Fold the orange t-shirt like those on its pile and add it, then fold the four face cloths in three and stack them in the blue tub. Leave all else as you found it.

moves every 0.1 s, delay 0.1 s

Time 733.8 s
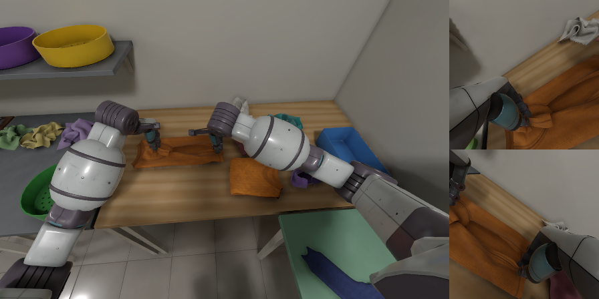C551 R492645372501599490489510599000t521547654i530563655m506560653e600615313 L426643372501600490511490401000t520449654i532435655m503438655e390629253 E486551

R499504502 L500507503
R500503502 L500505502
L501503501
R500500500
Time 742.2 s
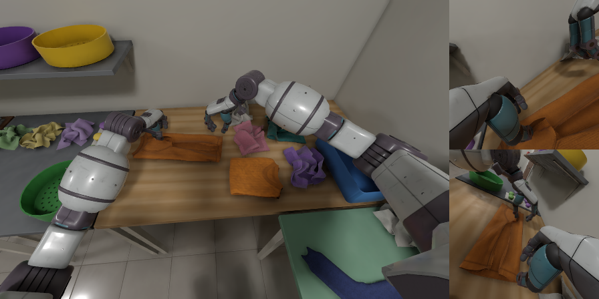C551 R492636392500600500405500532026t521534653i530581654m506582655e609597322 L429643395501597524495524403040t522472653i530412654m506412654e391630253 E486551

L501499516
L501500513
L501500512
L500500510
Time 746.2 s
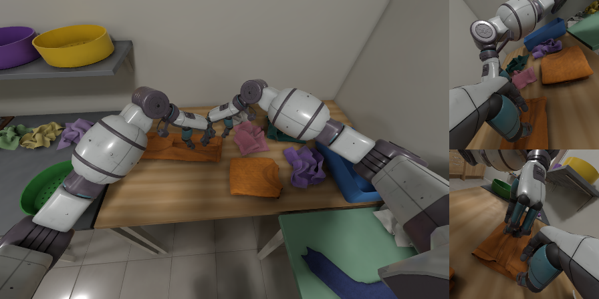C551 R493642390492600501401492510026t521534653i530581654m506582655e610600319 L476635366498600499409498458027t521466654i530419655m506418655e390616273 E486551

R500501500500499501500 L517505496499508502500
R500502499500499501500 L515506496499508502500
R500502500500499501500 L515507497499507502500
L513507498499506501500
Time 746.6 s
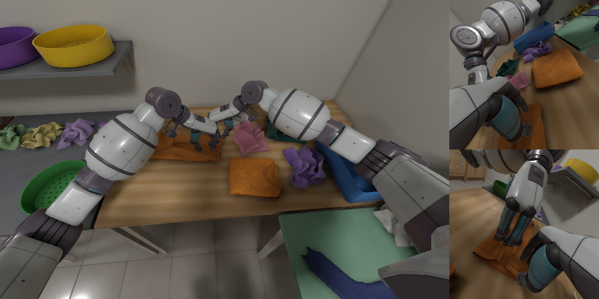C551 R493643390490600501401490509026t521534653i530581654m506582655e610600319 L482637364495600499405494469027t521466654i530419655m506418655e394615277 E486551

R500501500500499500500 L511507498499506501500
R500501500500499500500 L510507499500506501500
R500501500500499501500 L510507499500505502500
R500501500500499501500 L508506500499505502500
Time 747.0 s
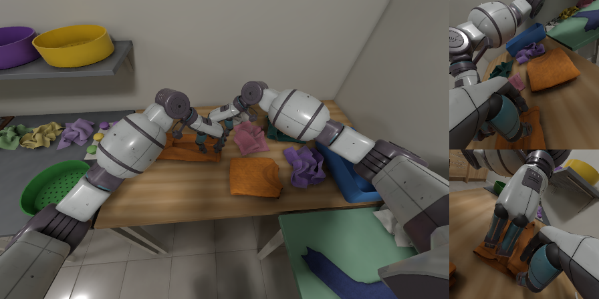C551 R493643390490599501401490508026t521534653i530581654m506582655e610600319 L487640364492600499403492477027t521466654i530419655m506418655e397615279 E486551

R500501500 L507505501499505501500
R500501500500499500500 L507505501500504500500
L507506500500504501500
R500501500 L506505500500503501500
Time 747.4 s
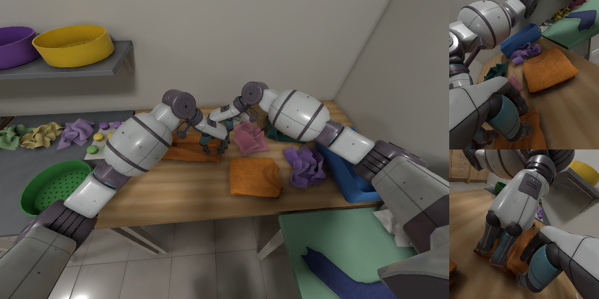C551 R493644390489599501401489506026t521534653i530581654m506582655e610601319 L490643364491600499402491483027t521466654i530419655m506418655e400615282 E486551

L505504501500503501500
L503503501
hold
hold
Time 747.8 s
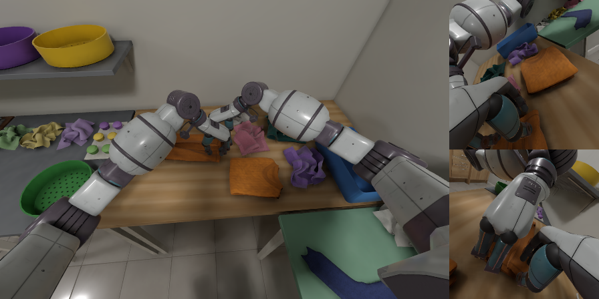C551 R493644390489599501401489506026t521534653i530581654m506582655e610601319 L491644364490599499402490486027t521466654i530419655m506418655e401615283 E486551

hold
R500502500 L500502499
R500504500 L501505499
R500506500 L501508499
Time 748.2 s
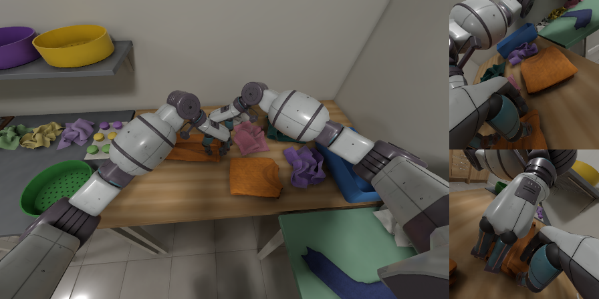C551 R493645390489599501401489506026t521534653i530581654m506582655e610601319 L491645364490599499402490486027t521466654i530419655m506418655e401615282 E486551

R500508500 L501509499
R500509500 L501509499
R500508500 L502509499
R500506500 L502508499
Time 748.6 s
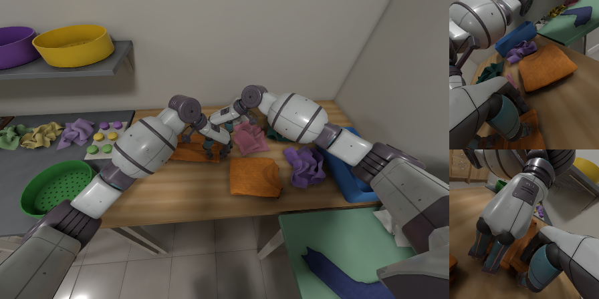C551 R493648390489599501401489506026t521534653i530581654m506582655e609602318 L492648363490599499402490486028t521466654i530419655m506418655e402617281 E486551

R500505500 L501506499
R500504500
L500504500t500500499i500499500
Lm500498500
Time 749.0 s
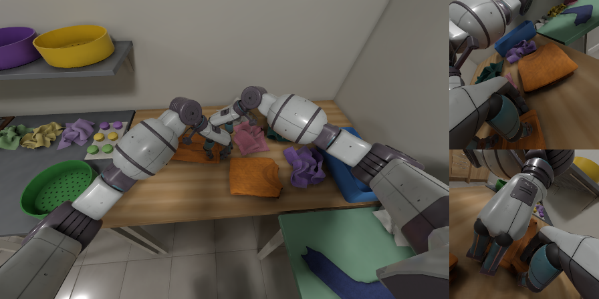C551 R493648390489599501401489506026t521535653i530581654m506582654e609602318 L492649364490600499402490486027t521466653i530419654m506419654e402617281 E486551

Li500498500
hold
R499504500500499500500t500502500i500498500m500497500 L499503500t500497500i500501500m500502501
R498503500500499499500t500504500i500496500m500495500 L498503500500500499500t500496501i500503501m500503501
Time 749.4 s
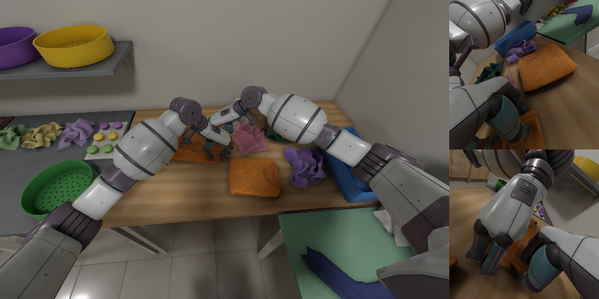C551 R493648390490599501401490506026t521535653i530581654m506581654e609602319 L492649364491600499402490486026t521466653i530419654m506419654e402617281 E486551

R498503501500500498500m500495500 L497503500500500497500m500503501
R497503501500500498500t500505500i500496500m500495500 L496503500t500496500i500504500m500504500
R497502501500500498500t500504500i500496500m500495500 L496503500500500499500t500494500i500506500m500505500
R497502501t500504500i500496500m500495500 L496503501t500494499i500506499
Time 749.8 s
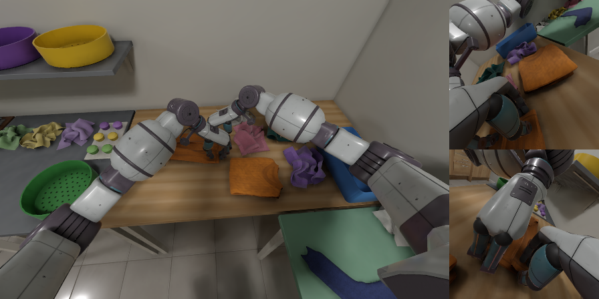C551 R492648390493600501400493506016t521539653i530576654m506575655e607602320 L492649363494600499401494486017t521461654i530424655m506425654e401618280 E486551

Rt500504500i500496500m500495500 L497502501t500495500i500506500m500504501
R499502500t500504500i500496500m500495500 L497502501t500494500i500506500m500505500
R499502500t500505500m500495500 Lm500505500
R499502501t500505500i500496500m500494500 L497503500t500494500i500506500m500505500
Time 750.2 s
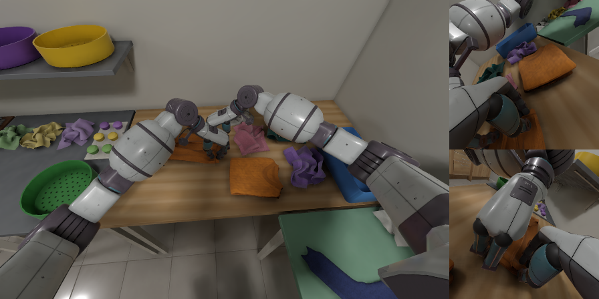C551 R491648390493600501400493506007t521542653i530571654m506569655e607602320 L491649364494600500401494486006t522457654i530430655m506430655e400618279 E486551

R499502501t500506500i500496501m500494500 Lt500493500i500507500m500505500
Rt500506499i500496500m500494499 Lt500493499i500507499m500506500
Rt500508499i500494500m500494499 L499503501t500497499i500507498m500506499
Rt500507499i500493499m500495499 Lt500495498i500505498m500504499
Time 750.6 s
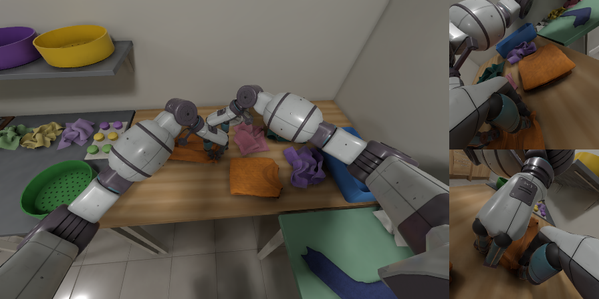C551 R490648390493600501400493506000t522545654i530568655m506564655e607602320 L490649363494600500401494486001t521455655i530434656m506434656e400618279 E486551

Rt500503499i500495499m500498499 Lt501482495i499512496m500504497
Rt501516495i500489496m501494497 Lt503469489i499519492m501508495
Rt502529489i499481492m501489495 Lt505459482i498527488m501512493
Rt504540483i499474488m501486493 Lt505460482
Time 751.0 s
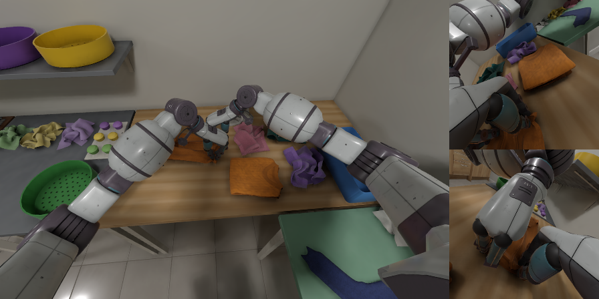C551 R491648390493600501400493506000t522545654i530566655m506562655e607602320 L490649364493600500401493486000t521453654i532436655m506435655e400618279 E486551

Li496525488
Rt504538483
R500501501i500474488 L499501501
R500499501 L498499501500500499500
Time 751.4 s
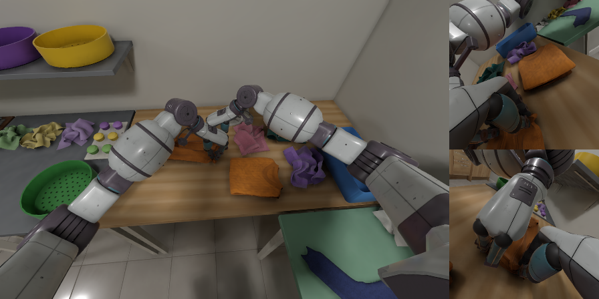C551 R490648390493600501400493506000t522548654i529566655m504558653e607602320 L490649363493600499401493486000t520453654i531436655m506435654e400618279 E486551

R499495501500500499500 L497495501500500498500
R498491501 L496491500500500498500
R497487501500500499500 L496487500500500498500
R497486500500500498500 L496485500500500498500
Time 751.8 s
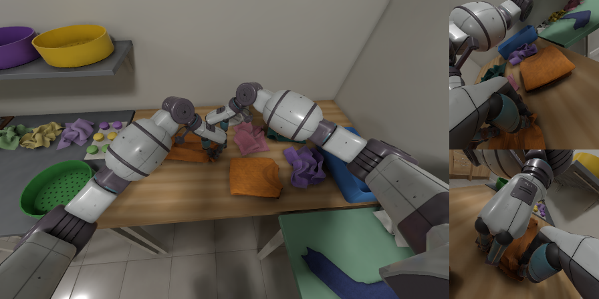C551 R490645390494600501400494506000t522548654i529566655m504557653e606601321 L489646363496600500401496486000t520453654i531436655m506435654e399617279 E486551

R497486500 L497486500500500498500
R497487500499500498500 L497488500500500498500
R497490500 L497490500500500498500
R498492501 L497492500
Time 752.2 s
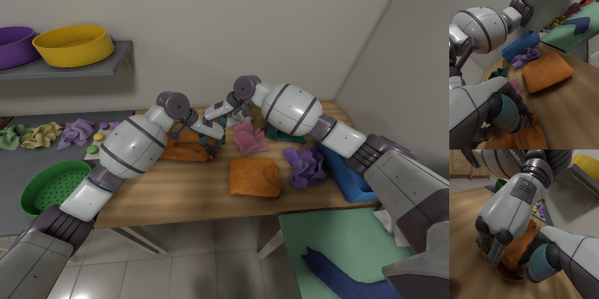C551 R489639390497600500400497506000t522548654i529566655m504557653e605598324 L488640364499600500401499486000t520453654i531436655m506435654e397616279 E486551

R499496500 L498495500500500499500
hold
R500500500
hold
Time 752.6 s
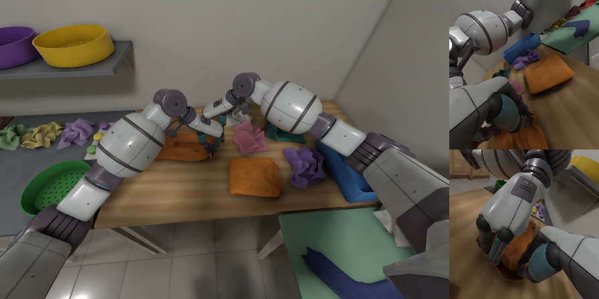C551 R488638390497600500400497506000t522548654i529566655m504557653e605598324 L487639364500600500401500486000t520453654i531436655m506435654e397616279 E486551

hold
R498497500 L498498500
R495493501 L496493500500500499500
R493490501500500499500 L493490500
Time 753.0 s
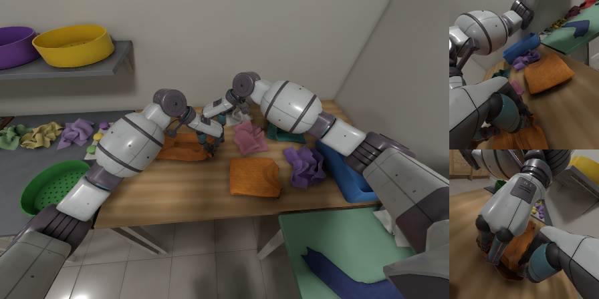C551 R487637390497600500400497506000t522548654i529566655m504557653e604597325 L486637364500600500401500486000t520453654i531436655m506435654e396615279 E486551

R493490501 L492489499500500498500
R492489502 L491489500
R491488502500500499500 L490488500500500498500
R490487502e493492508 L489487500
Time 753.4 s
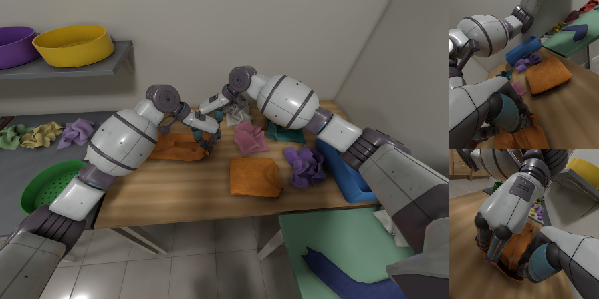C551 R484632391498600500400498506000t522548654i529566655m504557653e601596327 L483633363503600500401503486000t520453654i531436655m506435654e394614278 E486551

R488488502 L488488500500500498500
R487487502500500499500 L486487501500500498500
R485487502 L484486500500500498500
R483486502 L482486500500500498500
